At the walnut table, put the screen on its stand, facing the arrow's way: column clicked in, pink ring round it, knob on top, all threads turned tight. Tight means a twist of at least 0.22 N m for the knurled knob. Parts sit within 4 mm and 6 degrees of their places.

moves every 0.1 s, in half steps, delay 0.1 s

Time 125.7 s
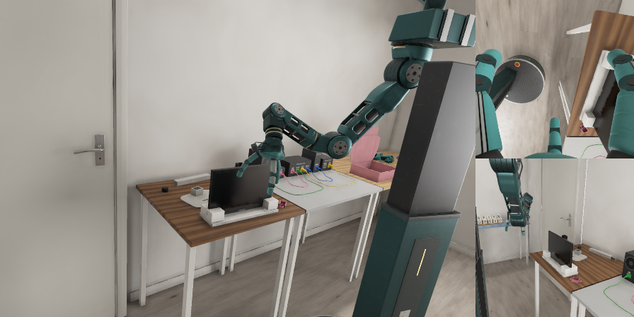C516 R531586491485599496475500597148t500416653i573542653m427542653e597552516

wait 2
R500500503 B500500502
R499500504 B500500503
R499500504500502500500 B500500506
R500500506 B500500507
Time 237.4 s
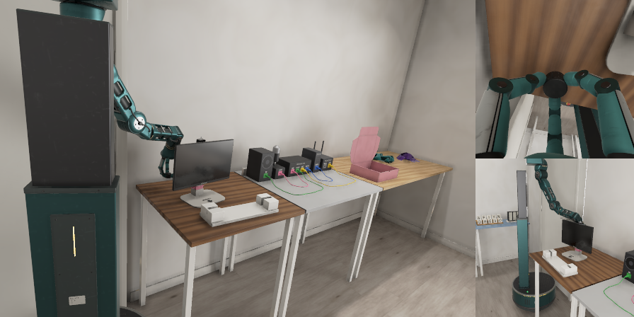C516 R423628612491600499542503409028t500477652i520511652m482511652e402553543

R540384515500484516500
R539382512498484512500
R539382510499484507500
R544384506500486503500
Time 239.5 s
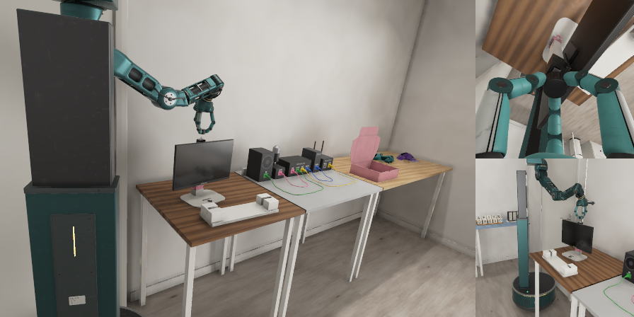C516 R462569606500600500569500428028t500478652i520511652m482511652e427530551

R498512499i490496496m510495496
R498516499
R500520497t500508497i490496496m510495496
R500520497i490496496m510495496
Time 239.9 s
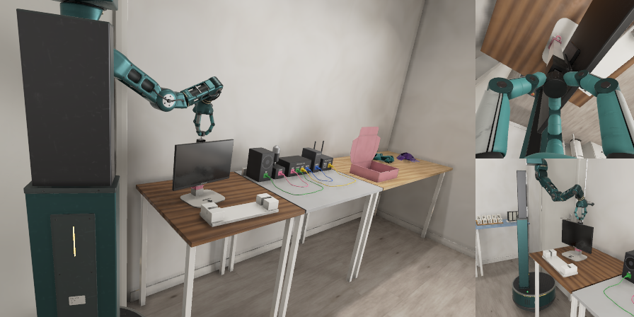C516 R461573606500600500569500428028t500478652i520511652m481511652e426531550

R500516500i490496496m510495496
R500514500i490496496m510495496
R500508500i490496496m510495496
R500504500i490496496m510495496
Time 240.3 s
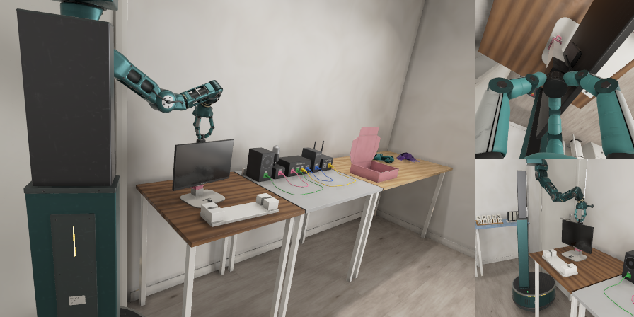C516 R461575606500600500569500428028t500478652i520511652m481511652e426532549

Ri490496496m510495496
Ri490496496m510495496
Ri490496496m510495496
Ri490496496m510495496
R500502500500506500500i490496496m510495496
R500502500500536500500i490496496m510495496
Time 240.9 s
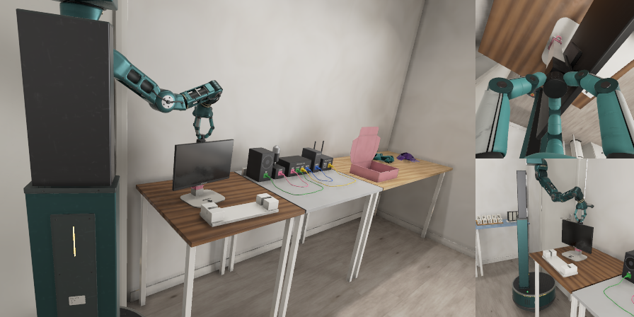C516 R461575606500600500568500427028t500478652i520511652m481511652e426532549

R500502500500568500500i490496496m510496496
R500502500500584500500i490496496m510496496
R500502500500586500500i490496496m510496496
R500502500500586500500i490496496m510496496
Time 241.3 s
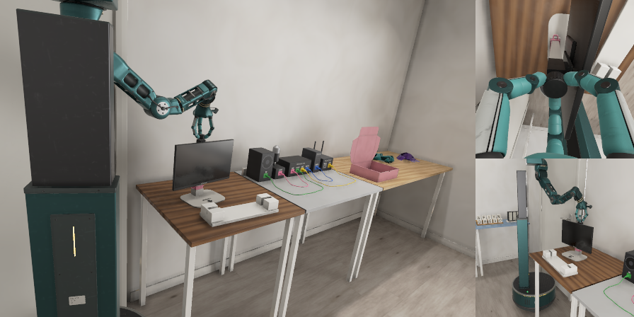C516 R461575606500600500520500402028t500478652i520511652m481511652e420540546

R501504498500586500500t500506498i492497497m508497497
R501502498501586498500t500502499i497499499m503499499
R501502498501580498500t500499500i501500500m499500500
R500502500500550500500t500499500i501501500m499501500
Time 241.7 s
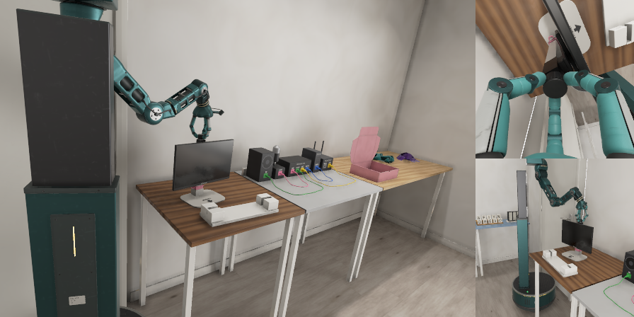C516 R461575606500600501460501409029t500476652i520512652m480511652e414545545

R500502500498512499500t500498500i502501500m499501500
R500502500498458499500t500498500i502501500m498501500
R500502500500414500500t500497500i502501500m498501500
R501500498500394500500t500498500m497502500
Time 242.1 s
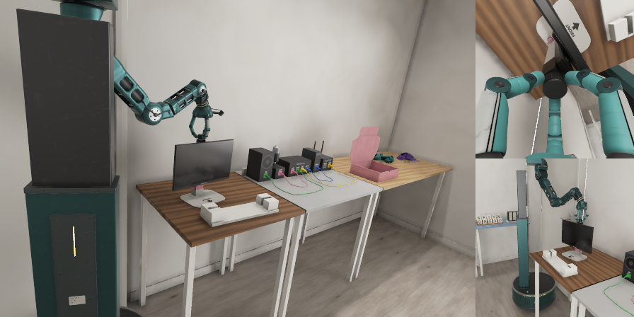C516 R461576606500600500482500402034t500474652i522513652m479512652e416544545

R500498500500392500500
R502498501500390500500i501501500m498501500
R502498501500390500500t500502500i499499500m502499500
R499500502500392500500t500504500i497498500m504498500
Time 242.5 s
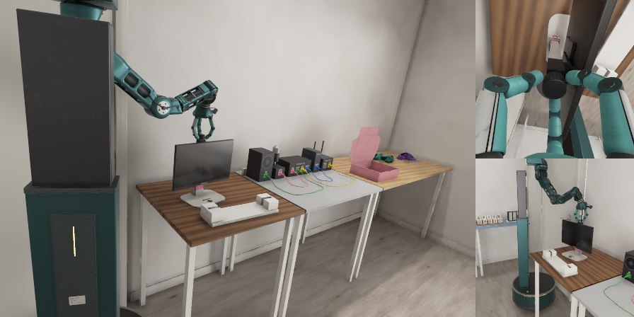C516 R461576606501600500558499418037t500473652i523513652m477514652e424535548

R499500502502398501500t500504500
R499498502502436501500t500504500i497498500m504498500
R500498500500484500500t500501499i498499499m502499499
R501500498500542500500t500504498i495497498m506496497
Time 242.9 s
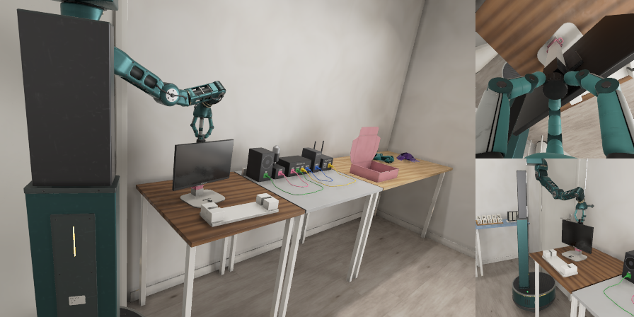C516 R461576606500600500588500453030t500477652i520512652m480512653e429525553

R501500498500586500500t500506497i492496496m509495495
R498500499500606500500i493496497m508495496
R498500499500608500500t500504499i495497498m507496497
R498500499500610500500t500505499i494497498m508496497
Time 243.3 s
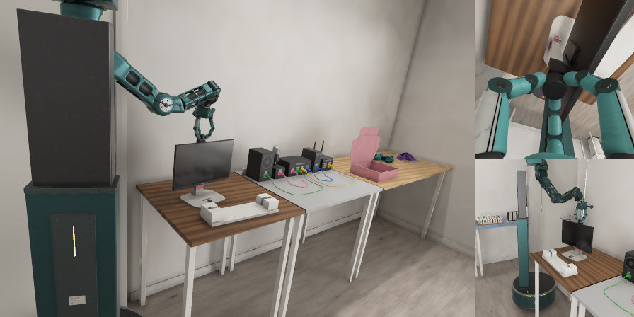C516 R462576606500600500538500407028t500477651i519511651m481511652e422538547

R498498499500610500500t500504498i495497498m506496497
R498500499500608500500t500501499i498499499m502499499
R500500500501600498500t500499500i501500500m499500500
R499498502501564498500t500499500i501501500
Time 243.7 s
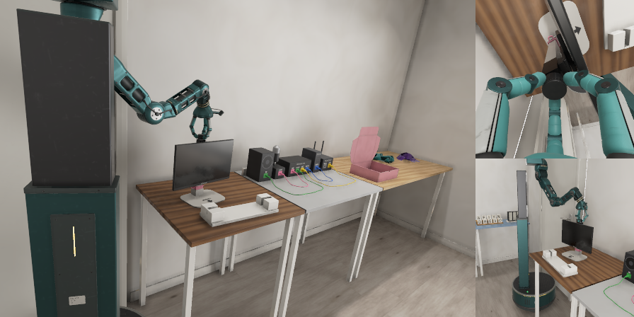C516 R462576606500600500462500407030t500477651i520511651m479512652e414545545

R499500502500518500500t500498500i502501500m499501500
R500500500500460500500t500498500
R500500500500414500500i501501500m499501500
R500500500500394500500t500499500m498501500
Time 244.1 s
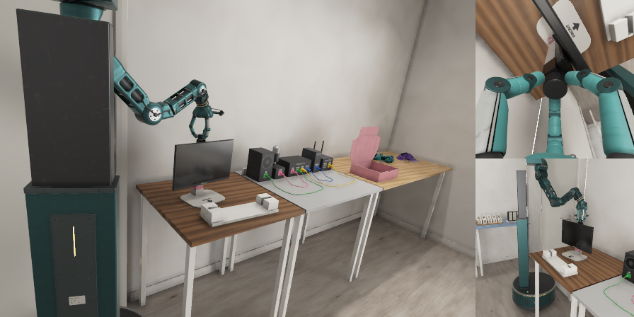C516 R461576606500600500481500402033t500475652i522513651m478512652e416544545

R500500500500390500500t500498500i501501500m498501500
R500500500500390500500i502501500m498501500
R500500500500392500500t500501501i499500501m502499501
R500498500500392500500t500503501i497499501m503498501
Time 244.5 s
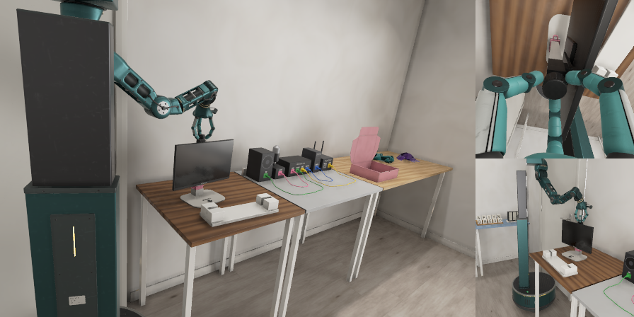C516 R461576606501600500558500418037t500473652i523513652m477513652e424535548

R500498500500398500500m504498500
R500498500502436501500i498499500m501499499
R499500502500484500500t500504499i495497498m506497498
R500502500500540500500t500507497i491495496m509495496
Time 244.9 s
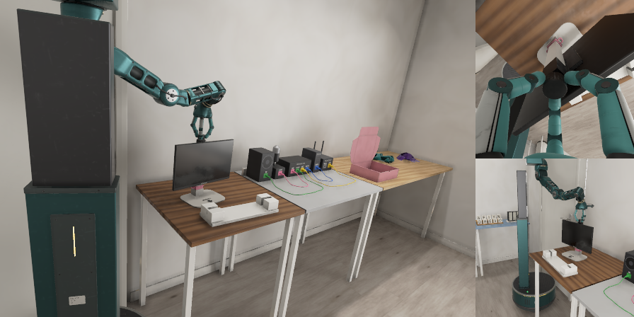C516 R462576606500600501588500453030t500476653i521512652m480512652e429526553

R500500500500584500500i492496497
R498500499500606500500t500505498
R498500499500610500500t500506498i493496497m509495496
R500500500500610500500i491495496m510494496
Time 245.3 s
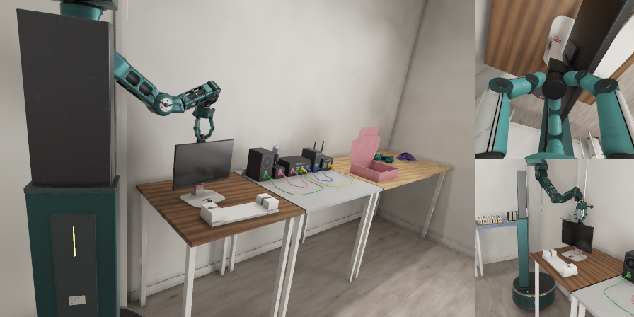C516 R462576606500600500538500408028t500477652i520511652m481511652e422538547

R500500500502610501500t500505498i493496497m508495497
R500498500501610498500t500502499i498499499m503498499
R499498502501602498500t500499500i501500500m499500500
R499500502500564500500t500499500i501501500m499501500
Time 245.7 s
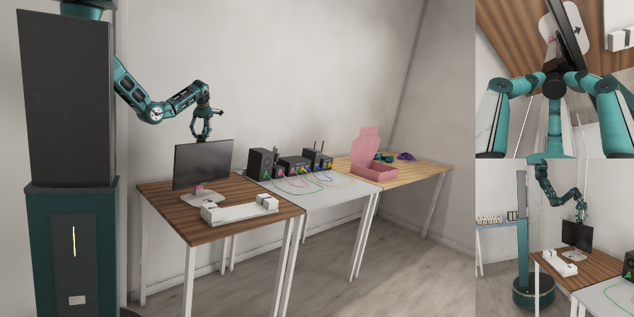C516 R462576606500600500462500408030t500477652i520512652m480512652e414545545

R500500500500516500500t500498500i502501500m498501500
R500500500500460500500t500497500i502501500
R500500500500416500500t500497500i502501500m498501500
R500500500500394500500
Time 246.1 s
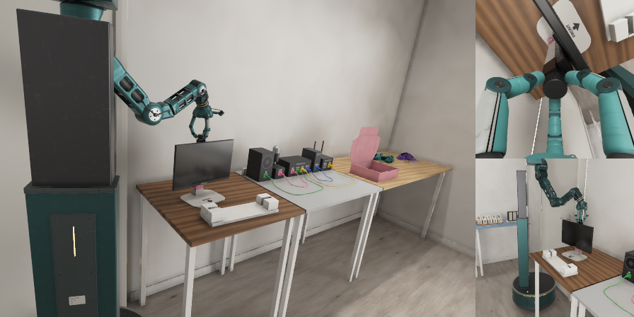C516 R461576606500600500481500402035t500474652i523513652m478513652e416544545

R500500500500390500500i501501500m498501500
R500500500500390500500t500499500i501501500
R500500500500390500500t500502500i498499500m503498500
R500500500500390500500t500504500i496498500m504497500
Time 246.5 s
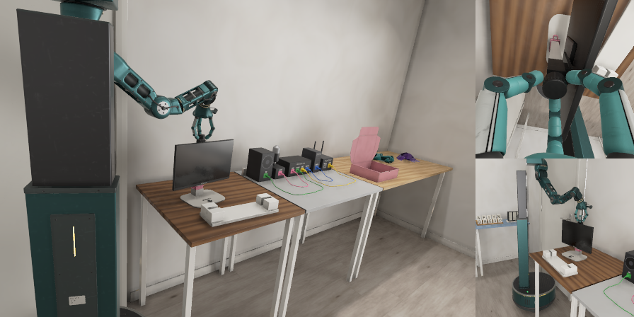C516 R461576606501600500558500419037t500473652i523514652m477513653e424535548

R500498500500400500500
R500498500500436500500t500502500i499499500m501500500
R499500502500484500500t500502499i496498498m505497498
R499500502500542500500t500505498i492495496m509495496
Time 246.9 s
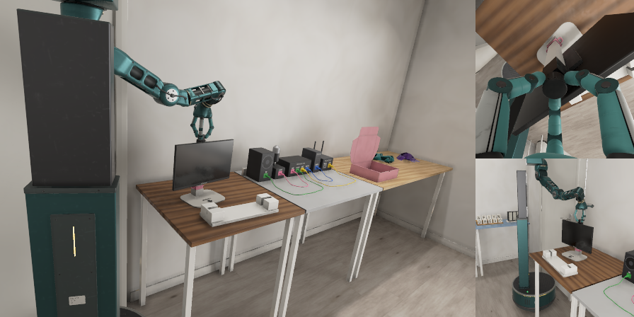C516 R461576606500600500588500453030t500476652i521512652m480512653e429526553

R500500500500586500500i493496497m508495496
R500500500502606501500
R500498500502610501500t500505498
R499498502500608500500t500506498i493496497m509495496
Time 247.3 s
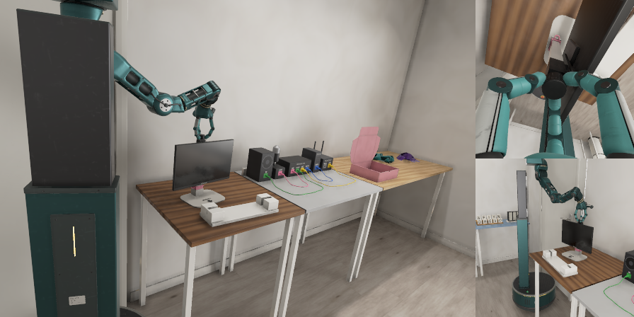C516 R462576606500600500538500407028t500477652i519511651m481511652e422538547

R499500502500608500500t500505498i494497498m507496497
R500498500501610498500t500501499i498499499m502499499
R500498500501602498500t500499500i501500500m499500500
R500498503500564500500t500498500i501501500m499501500
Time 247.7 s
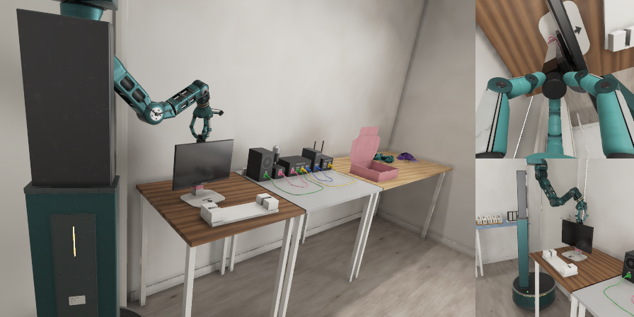C516 R462576606500600501462501408030t500476652i520511652m480512652e414546545

R500500503500524500500t500498500i502501500m499501500
Rt500497500i502501500m498501500
Rt500498500
hold
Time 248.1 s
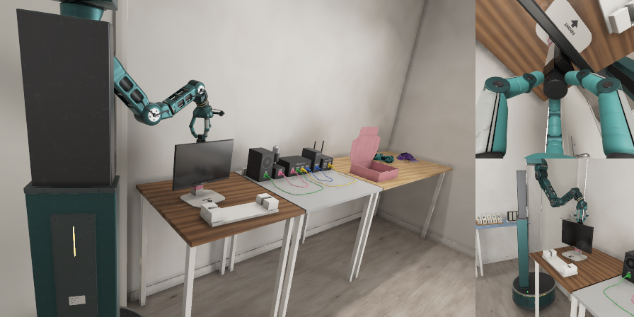C516 R462576606500600501452501412036t500473652i522513652m477513653e413546545

R498500499
R498500499500476500500
R498500499500434500500m499501500
R501500498498402499500t500499501i501501501
R501500498500392500500
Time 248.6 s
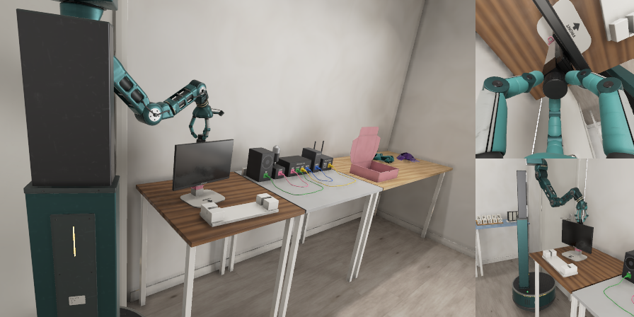C516 R461576606501600500481500402036t500473652i522513652m477513653e417544545

R500500500500392500500i502501500
R500500500500390500500t500499500
R499498502500390500500t500506500i495497500m505497500
R500498503500392500500i496498500
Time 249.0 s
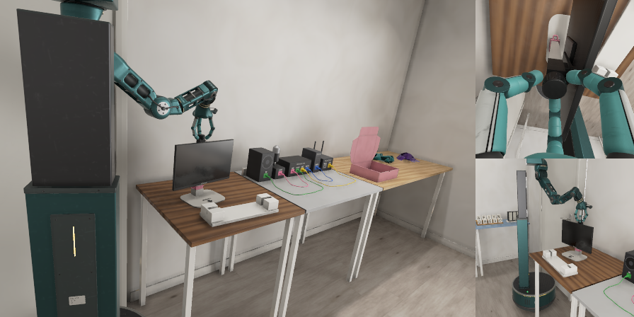C516 R461576606501600500558500418039t500472653i524514652m476514653e425533549

R500498500500416500500i496498500
R500500500500458500500t500502499i498499499m502499499
R500500500500512500500t500504498i494497498m506496497
R500500500500566500500t500505497i493496497m508495496
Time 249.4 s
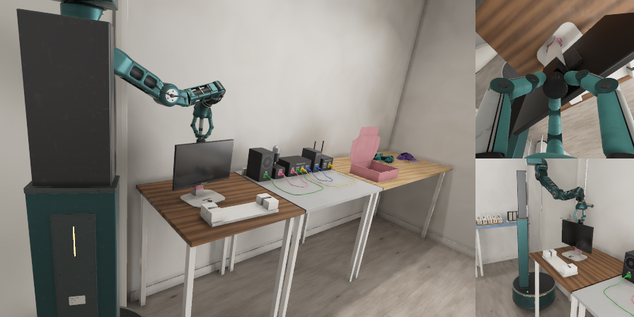C516 R461576606501600500588500453030t500477653i521512652m479512653e428527552

R500500500500598500500t500506498i492496497
R500500500502608501500m508495497
R500500500502610501500t500507498i492495497m509495497
R500500500500610500500t500508497i491495496m510494496
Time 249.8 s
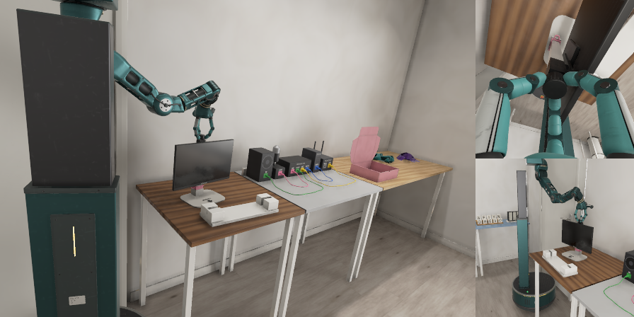C516 R461576606500600500538500408028t500478652i519511652m480511652e421540546

R500500500500610500500t500504498i496497498m505497498
R500500500500608500500t500499500i501500500m500500499
R500500500501584498500m499501500
R500500500501542498500t500498500i501501500m498501500
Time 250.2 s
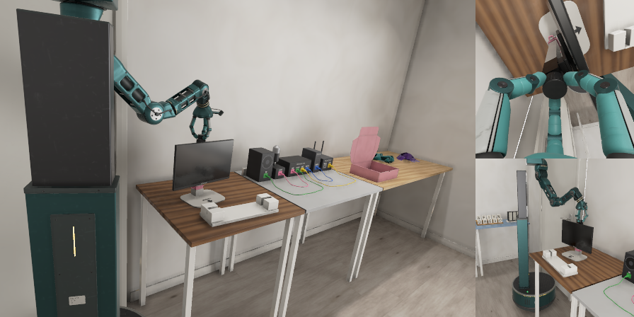C516 R461576606500600500462500408030t500477652i520512652m479512652e414546545

R500500500500488500500t500498500i502501500m498501500
R500500500497434500500t500497500i502501500m498501500
R501500498498402499500t500497500i503502500m498501500
R500500500500392500500i502501500
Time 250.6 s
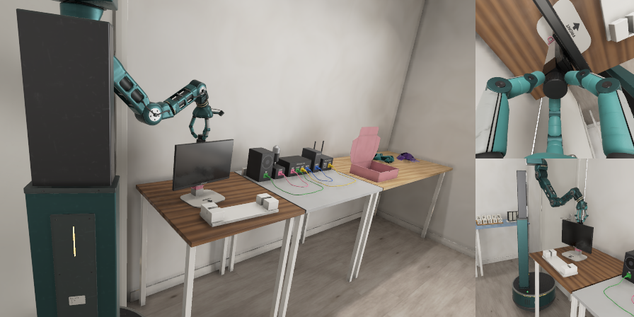C516 R461576606501600500482500402035t500474652i522513652m477513652e417544545

R500500500502392501500t500498500m499501500
R500500500502390501500
R500500500500390500500t500505500i496498500m504497500
R500498500500392500500t500505500
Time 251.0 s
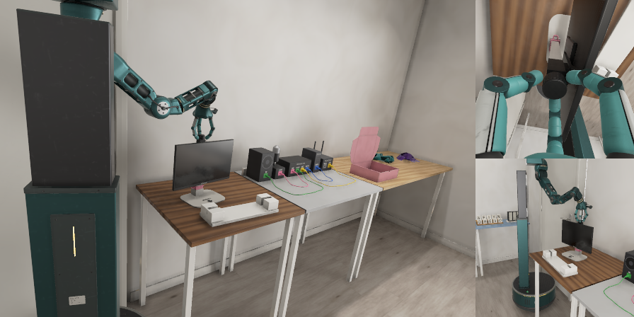C516 R461576606500600500558500418038t500472652i524514652m476514653e425533549

R499498502500416500500t500505500i496498500
R499498502500458500500t500502499i498499499m502499499
R500500500500512500500t500504498i495497497m506497497
R501500498500566500500
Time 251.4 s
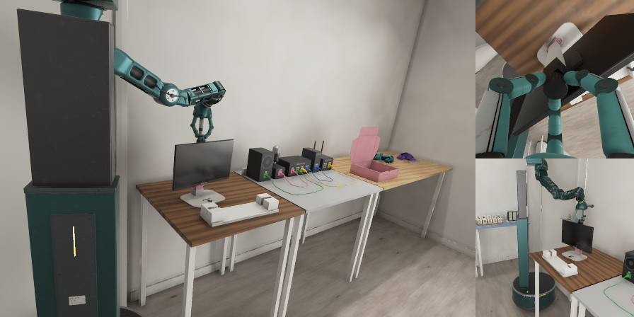C516 R461576606500600500589500453030t500477652i520512652m480512653e428526552

R501500498500598500500t500504498i494497497m506496497
R500498500500610500500
R500498500500610500500t500505498i494496498m507496497
R500498500501610498500t500506498i492496497m508495496
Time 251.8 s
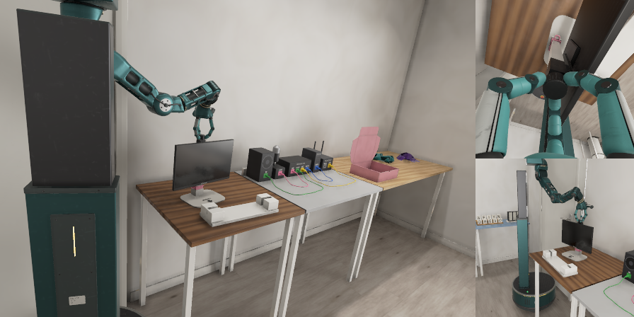C516 R461576606500600499538499407029t500477652i520511651m480511652e421540546

R501498498501610498500t500503499i496498499m504498499
R501498498502608501500t500499500i501500500m500500501
R500498500502584501500m499500500
R500500500501542498500t500498500i502501500m499501500
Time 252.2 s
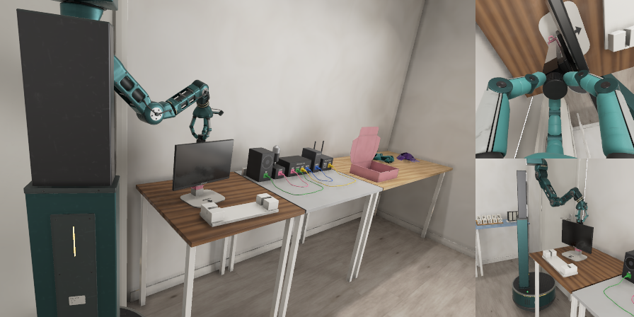C516 R462576606500600501462500408030t500476652i520512652m479512653e414545545

R498502499498488499500t500498500i502501500m498501499
R498502499497434500500t500498500
R500500500500402500500
R500500500500392500500t500498500i501501500m498501500
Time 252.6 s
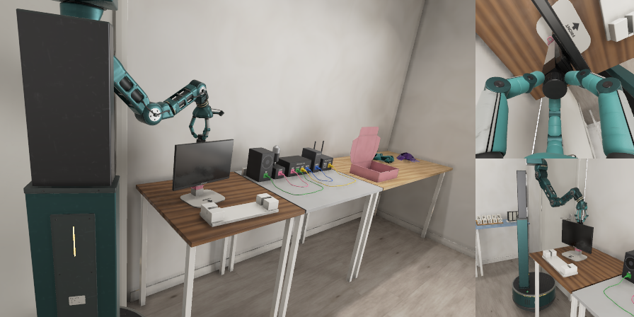C516 R461576606500600500481500402034t500474652i522513652m478513652e417544545

R500498500500390500500i502501500
R500500500500390500500
R500500500500390500500t500504501i497498501m503498501
R500500500500392500500t500504501
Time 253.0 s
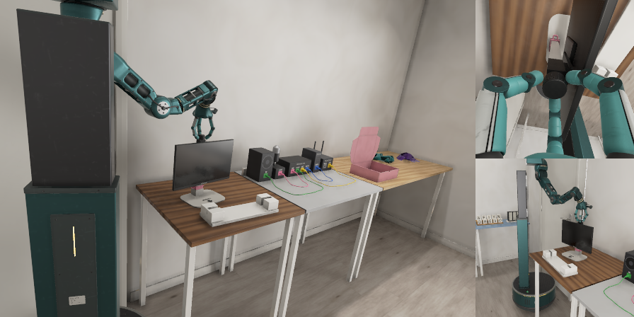C516 R461576606501600500558499418038t500473652i524514652m476514652e425533549

R500498500502416501500t500504500m504498500
R499498502502458501500i498499499
R500500500500512500500t500505498i494496497m506497497
R500500500500566500500
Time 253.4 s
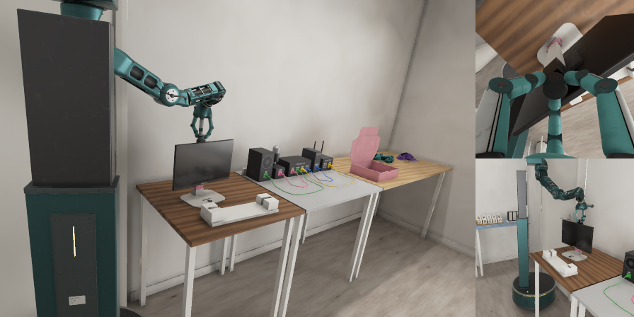C516 R461576606500600501589500454030t500476653i520512653m480512653e428527552

R500500500500600500500t500505498i494497497m507496497
R498498499500610500500t500505498i494497497
R498498499500610500500i494496497m507496497
R500498500500610500500t500506497i492496496m508495496
